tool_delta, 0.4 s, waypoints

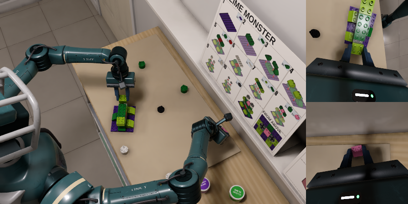R 239 1205 660, 48 79 38, 62 0 -79, 30. L -168 1151 801, -1 97 -23, -100 0 5, 30. Base. Camera 1242, -3 83 56, 100 4 0

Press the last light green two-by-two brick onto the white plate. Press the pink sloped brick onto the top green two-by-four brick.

R500500500499500501488 L507497511501500500488 B500499500
